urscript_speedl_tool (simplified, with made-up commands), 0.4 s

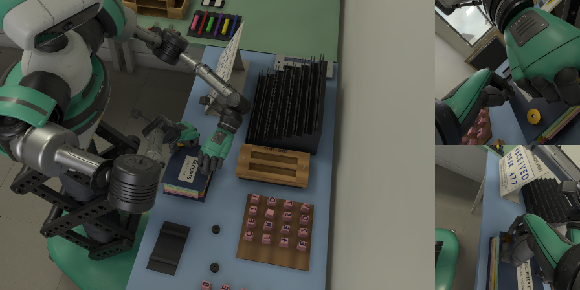R -108 1122 862, -1 100 -1, 62 1 79, 11, tips 18 28 107, 18 64 106, 7 43 71, -10 40 63, -21 39 57. L -33 1107 763, -17 94 -30, 48 35 81, 0, tips 16 -60 116, 24 -47 123, 5 -44 121, -10 -44 55, -22 -43 49. Base. Camera 1184, 0 79 61, 100 0 0

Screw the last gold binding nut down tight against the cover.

right: speedl(in_tool([-0.001, 0.001, 0.000, -0.02, 0.01, -0.07]), a=5)
right: rq_move(242)
right: set_thumb([0.000, 0.006, -0.006])
right: set_index([0.000, -0.007, -0.005])
right: set_middle([0.000, 0.000, -0.007])
right: set_ring([0.000, 0.001, -0.007])
right: set_little([-0.001, 0.001, -0.007])
left: speedl(in_tool([0.000, 0.000, 0.000, 0.00, 0.00, 0.00]), a=5)
left: rq_move(254)
left: set_thumb([-0.004, 0.006, 0.004])
left: set_index([0.003, -0.005, -0.004])
left: set_middle([0.001, -0.003, 0.001])
left: set_ring([0.000, 0.006, 0.011])
left: set_little([0.002, 0.006, 0.011])
set_base([0.000, 0.000, 0.000])
